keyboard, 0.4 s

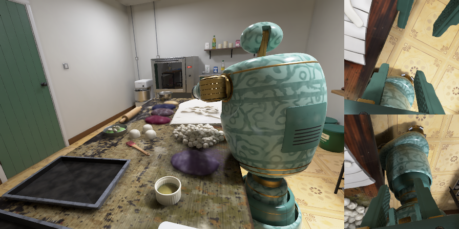R 452 323 1143, -3 91 -42, 100 0 -6, 36. L 439 328 1067, 1 97 26, 100 1 -5, 38. Base. Camera 445, -2 31 95, 100 6 0

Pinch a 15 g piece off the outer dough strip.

B -6 -37 6.3
